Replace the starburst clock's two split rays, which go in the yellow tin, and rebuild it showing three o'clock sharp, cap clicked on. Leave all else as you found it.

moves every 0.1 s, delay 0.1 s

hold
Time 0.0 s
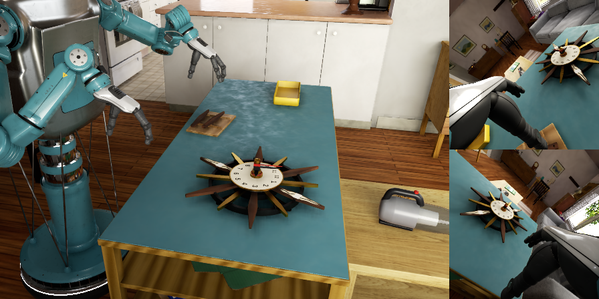C527 R439606480500600500595500470096t515488623i521606624m504606625e368601452 L486599585500600500405500530096t515512623i524395624m506394625e440583654

hold
Li501500500
Li502500500m501500500
Lm502500500
Li502500500
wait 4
Rt507504501i500503499m500501500
Rt537527501i501509496m500509499
Rt558557487i503525486m500522495
Rt552583467i505531479m500539482
Rt513590452i505531475m500536479
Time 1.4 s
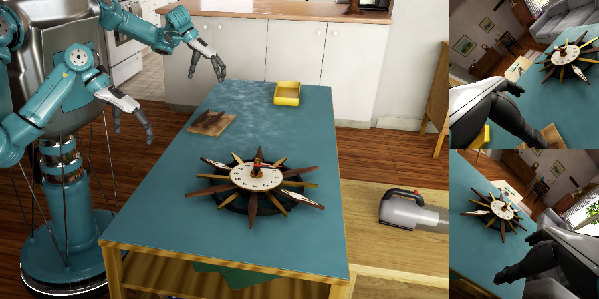C527 R439606480500600500595500470090t549509624i522614621m504616624e368601452 L486599585500600500405500530096t515512623i524395624m506394625e440583654

Rt487565462
Ri501503496m500508493
Rt488511494i498495505m500499501
Rt495495505i492472522m500477515
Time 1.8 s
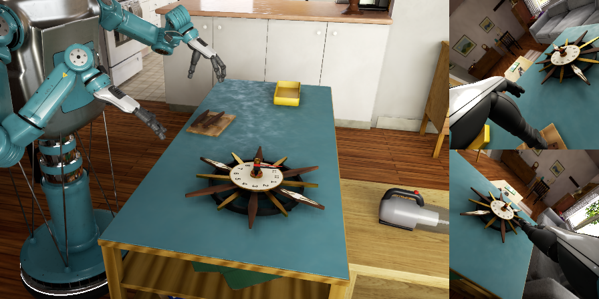C527 R439606480500600500595500470034t564598578i527643598m504651604e368601452 L486599585500600500405500530096t515512623i524395624m506394625e440583654

Rt491479511i490441528m500424515
Rt482465511i493419520m501403484
Rt470455501i497435508m502420458
Rt472464494
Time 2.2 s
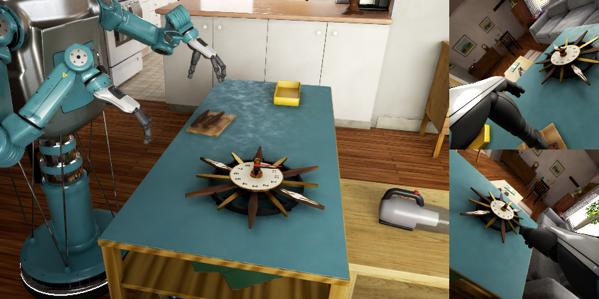C527 R439606480500600500595500470000t551583588i517589628m504581621e368601452 L486599585500600500405500530096t515512623i524395624m506394625e440583654

Rt481477494i501484497
Rt491489496i501491497
Rt497497498i501494498m501499494
R500499500t498498499i500498500 L500499500
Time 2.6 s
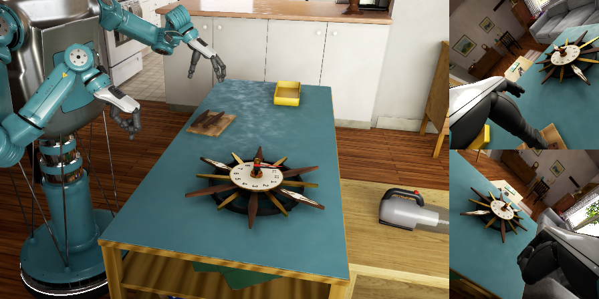C527 R439606480500600500595500470000t524547582i517551625m506544579e368601452 L486599585500600500405500530096t515512623i524395624m506394625e440583654

Rt498498499i500500501e505504499 Le504503499
R500499500t498498499i500499500m500500499e511508499 L500499500e507507498
Re515512498 Le510510497
Re518513498 Le511511496
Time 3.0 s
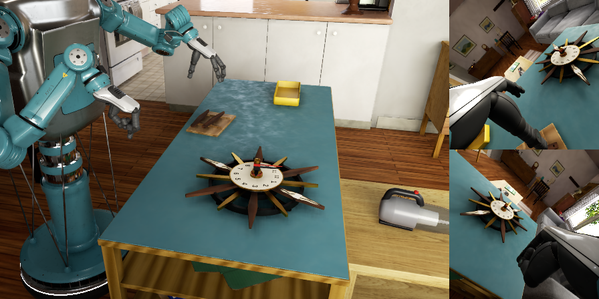C527 R438606480500600500595500470000t522545581i517548625m507543574e370603452 L485599585500600500405500530096t515512623i524395624m506394625e441584654

Re518508492 Le512512496
Re515498482 Le511511495
R500500500e511492479 L500500500e510510496
R500501500e508493484 L500501500e507507497
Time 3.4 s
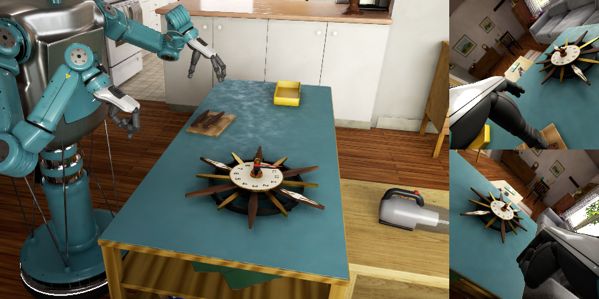C527 R439606480500600500595500470000t521544581i517548624m506543574e377605448 L486599585500600500405500530096t515512623i524395624m506394625e446589652

Re504497492
hold
hold
hold
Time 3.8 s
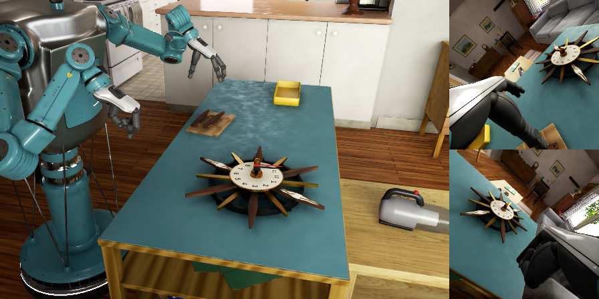C527 R439606480500600500595500470000t521544581i517548624m506543574e379604444 L486599585500600500405500530096t515512623i524395624m506394625e448591651

hold
hold
R506500503e504495498 L503503496t500497501i500507501m500504500
R513501506e510490496 L507506492t500491501i500512501m500509500e504497496
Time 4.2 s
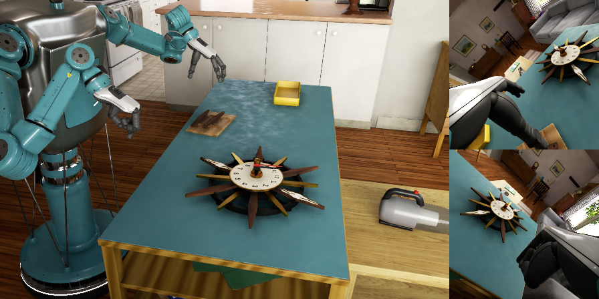C527 R439607480500600500595500470000t521544581i517548624m506543574e379604444 L486599585500600500405500530096t515512623i524395624m506394625e448591651

R523502510500499500500e517486497 L512509486500498500500t500489501i500514501m500512500e507495493
R531503514500498500500e524483500 L515512482500497500500t500488500i500512500m500512500e509499486
R539503519500497500500e529479502 L518514478500496500500t500489500i500511500m500512500
R544504521500496500500e532482508 L520516477500495500500t500488500i500511500m500512500
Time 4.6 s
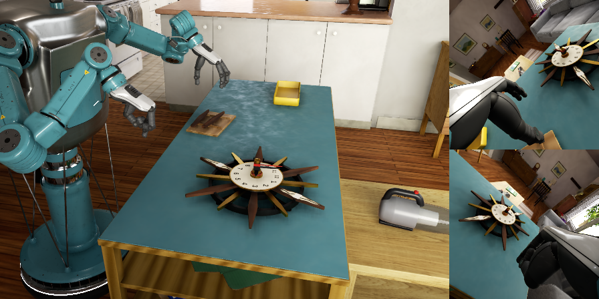C527 R450607485500600500596500471000t521544581i517548624m506543574e386598443 L491603578499600500404499528075t515499624i524411626m506407625e451590648

R546504521500496499500e532490516 L518514478500496499500t500486500i500511500m500512500
R543504520500496499500 L515512482500497499500t500488500i500506500m500512500
R537503517501497499500 L511509487t500490500i500505500m500505500
R530502514501498499500 L507506491t500497500i500504500m500505500
